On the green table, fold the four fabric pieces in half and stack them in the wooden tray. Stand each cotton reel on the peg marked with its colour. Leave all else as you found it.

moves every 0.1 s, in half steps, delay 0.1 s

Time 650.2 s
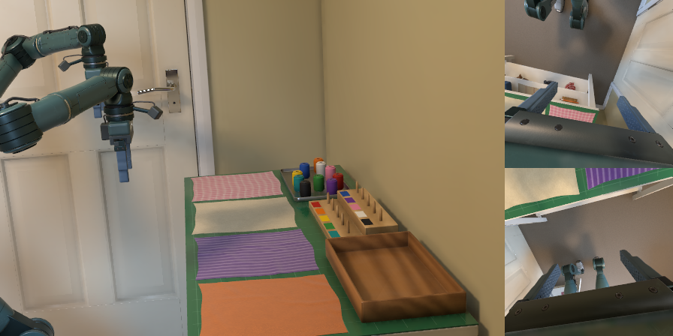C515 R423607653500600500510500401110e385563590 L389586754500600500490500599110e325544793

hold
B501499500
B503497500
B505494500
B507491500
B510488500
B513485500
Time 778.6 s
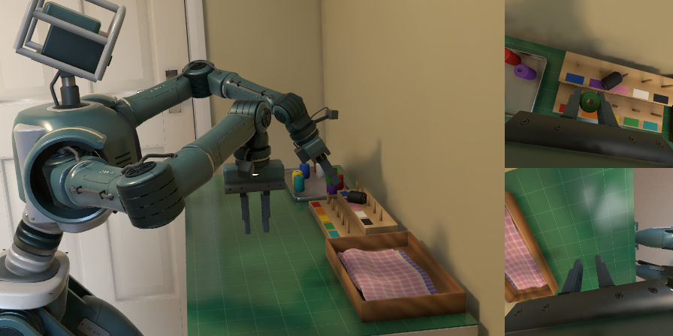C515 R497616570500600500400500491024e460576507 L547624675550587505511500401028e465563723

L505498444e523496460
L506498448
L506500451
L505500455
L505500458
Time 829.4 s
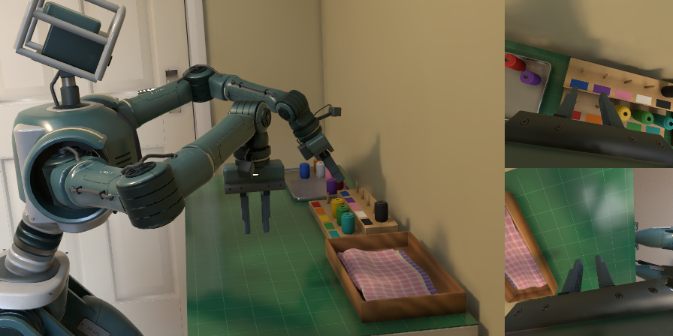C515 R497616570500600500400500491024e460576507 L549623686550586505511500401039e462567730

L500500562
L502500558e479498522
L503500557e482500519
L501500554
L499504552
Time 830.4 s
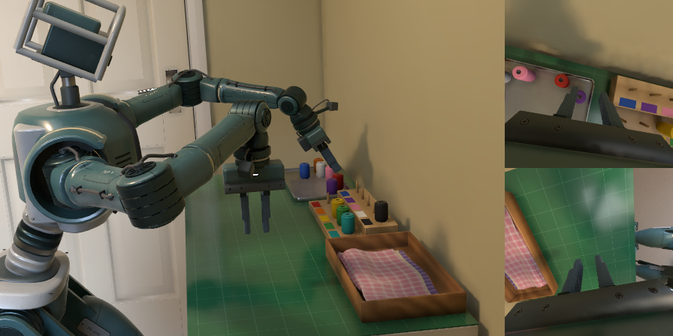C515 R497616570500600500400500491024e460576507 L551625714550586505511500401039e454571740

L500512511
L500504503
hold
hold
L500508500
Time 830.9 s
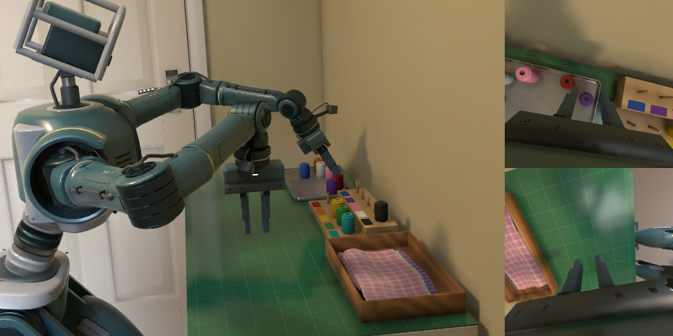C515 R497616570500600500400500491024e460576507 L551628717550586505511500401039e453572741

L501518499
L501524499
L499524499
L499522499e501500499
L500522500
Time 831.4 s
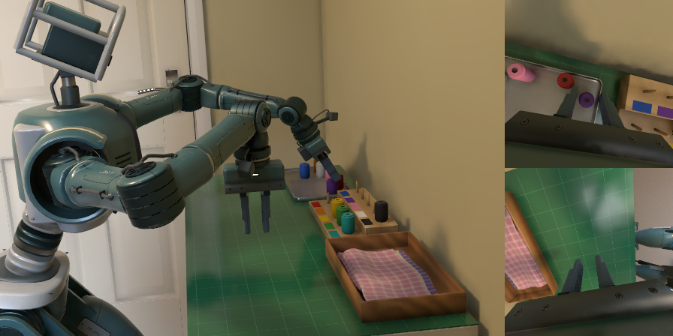C515 R497616570500600500400500491024e460576507 L551634717550586505511500401039e454574740

L500522500
L500526500
L500526500
L500522500
L500512500
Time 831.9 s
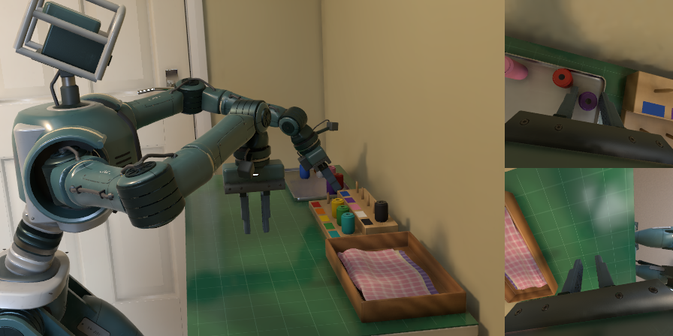C515 R497616570500600500400500491024e460576507 L551640717550586505511500401039e455576740

hold
hold
L500502500500500500461
hold
hold
hold
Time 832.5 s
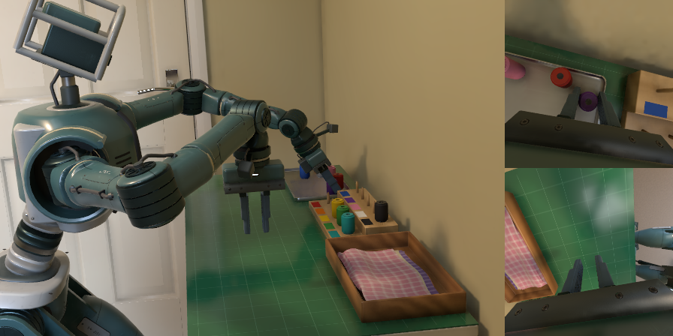C515 R497616570500600500400500491024e460576507 L551641716550586505511500401029e455577740

hold
hold
L500486503
L500472503
L501464499
L500464497
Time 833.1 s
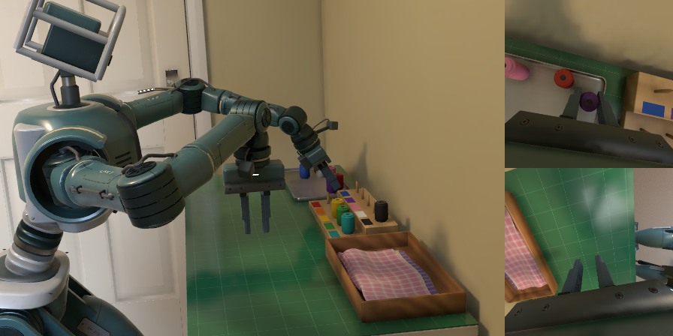C515 R497616570500600500400500491024e460576507 L551637717550586505511500401028e454575740

L500464497
L503466494
L506464492
L506464486
L510458472e514476482
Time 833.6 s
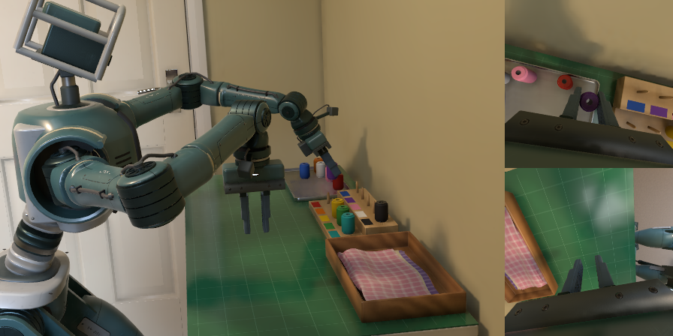C515 R497616570500600500400500491024e460576507 L551627715550586505511500401028e454572740

L516454458e521472473
L522460442
L526470430
L529484422
L530496421
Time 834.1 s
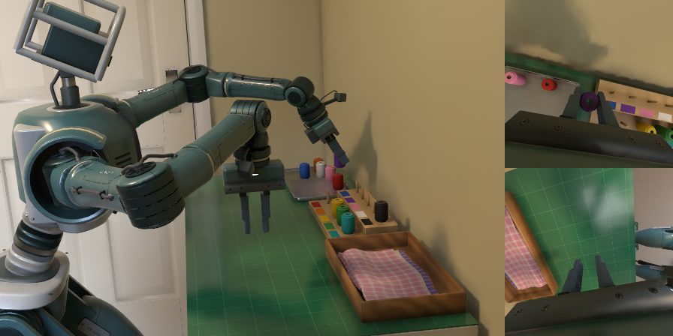C515 R497616570500600500400500491024e460576507 L556617702550586505511500401028e460567732

L532504419e539494439
L530506418
L527504429
L519508447
L513510469
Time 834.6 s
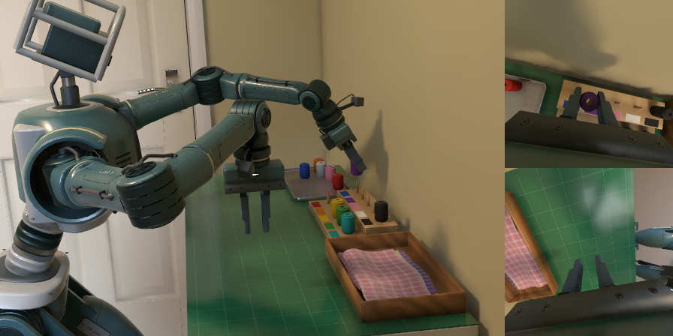C515 R498616570500600500400500491024e460576507 L564618679550587506511500401028e472567713

L506514483
L503518492
L502520496
L500514497
hold
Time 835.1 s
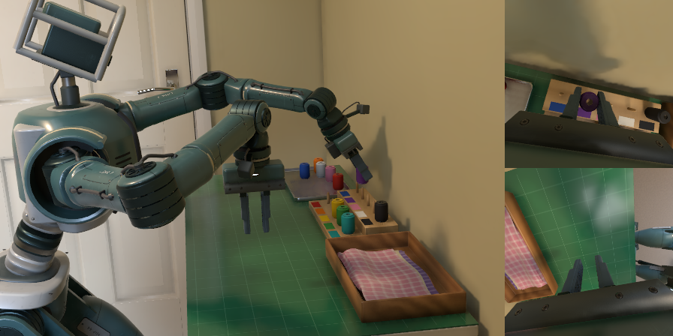C515 R497616570500600500400500491024e460576507 L565622675550586505511500401028e473569711

hold
hold
L501502501
L501504501
L500508500
L500508500
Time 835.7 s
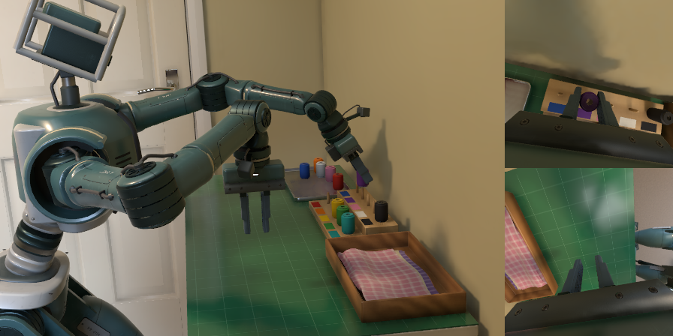C515 R497616570500600500400500491024e460576507 L565624675550586505511500401028e473570711

L500508500
L500508500
L500510500
L500510500
hold
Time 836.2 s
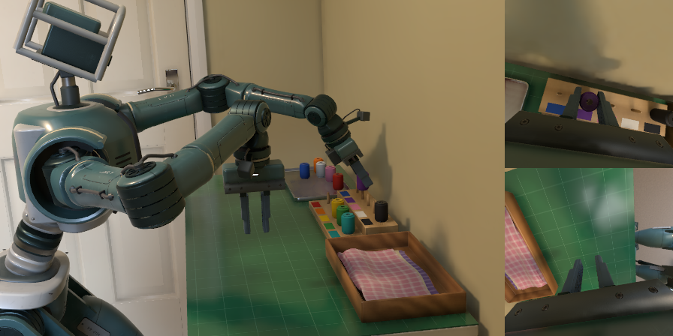C515 R497616570500600500400500491024e460576507 L565626675550586505511500401028e474571711

hold
hold
L500506500
L500512500
L500518500
L500518500
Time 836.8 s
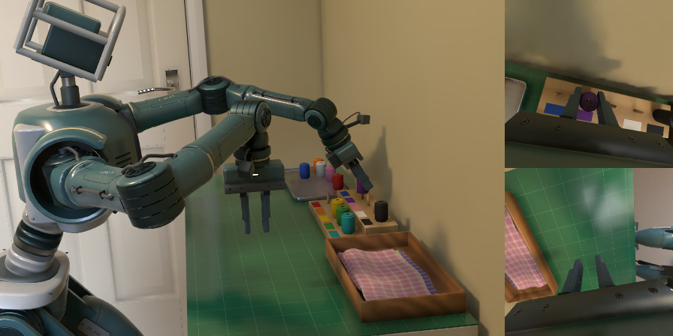C515 R497616570500600500400500491024e460576507 L565629675550586505511500401028e474573711

L500516500
L500514500
hold
hold
hold
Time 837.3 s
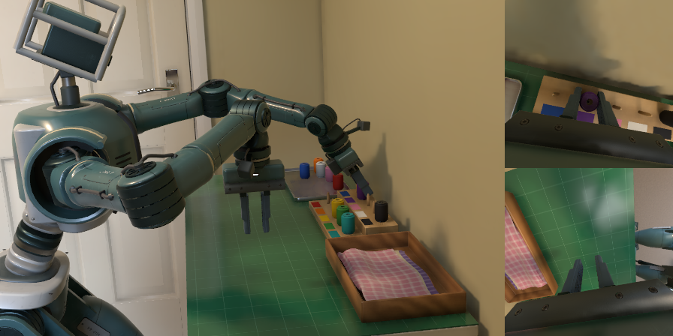C515 R497616570500600500400500491024e460576507 L565632675550586505511500401028e474574711

L500500500500500500511
hold
hold
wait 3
L500496500
L500490500e500488497
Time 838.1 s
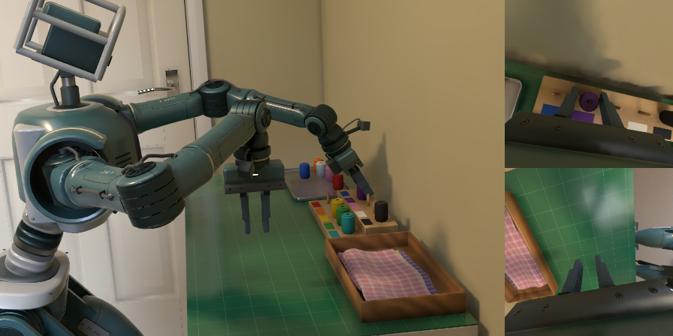C515 R497616570500600500400500491024e460576507 L565632675550586505511500401039e474574711

L500482500
L500474500
L500470500
L500470500
L500470500
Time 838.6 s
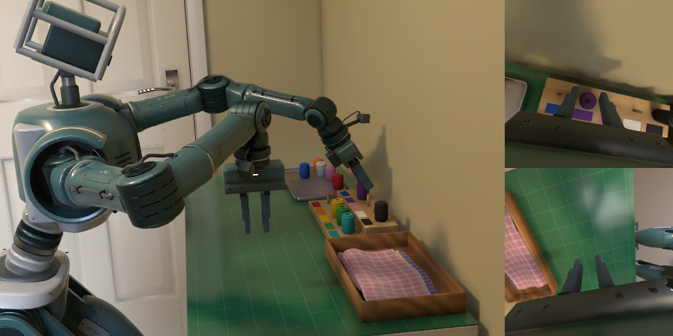C515 R497616570500600500400500491024e460576507 L565625675550586505511500401039e473570711

L500464500
L500470500
hold
hold
hold
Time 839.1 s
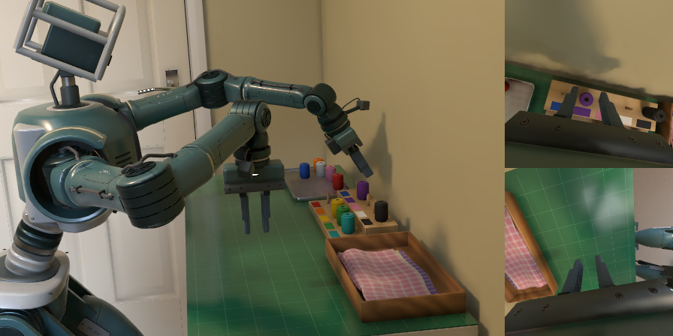C515 R497616570500600500400500491024e460576507 L565619675550586505511500401039e473568711

L493496536500498500500
L486494573500494500500e475490547
L485494587500494500500
L484496580500494500500
L485498576500494500500
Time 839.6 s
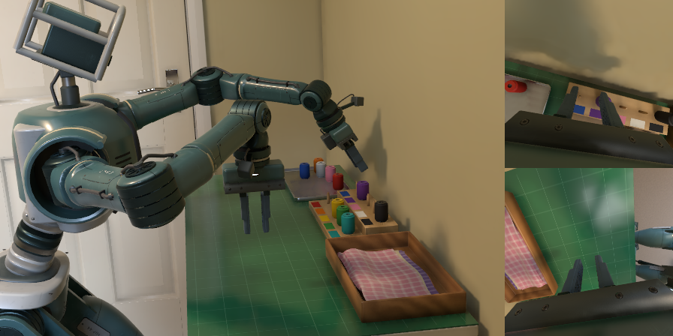C515 R497616570500600500400500491024e460576507 L563618690550586507515500401039e468567722

L487498574500494500500
L487500572
L486502567501496501500e476498530
L487506566501494501500
L487512563500494500500
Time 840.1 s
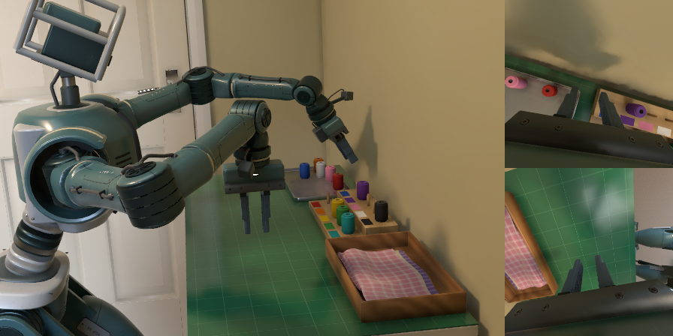C515 R497616570500600500400500491024e460576507 L560618710549586510520500402039e461568731

L487524563500494500500
L489528559500494500500
L489528551500496500500
L491528541
L494524532500498500500
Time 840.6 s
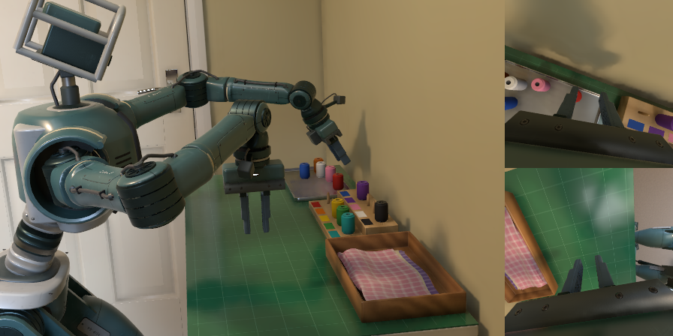C515 R497616570500600500400500491024e460576507 L557624726549586512524500403039e457572738

L498520521
L498510510
hold
hold
hold
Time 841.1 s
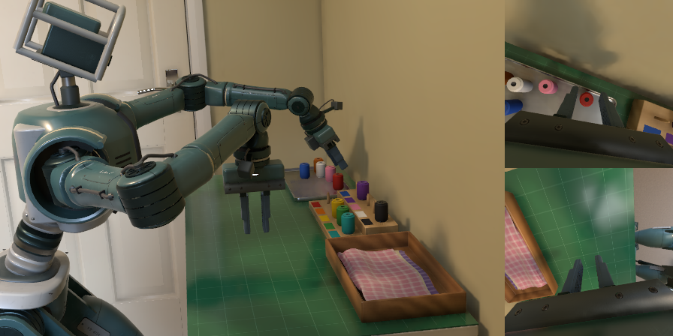C515 R497616570500600500400500491024e460576507 L556628730549586512525500403039e456574738

L500510500
L500518500e503498497
L500524500e503500497
L501522499e501506499
L500524500e503512500
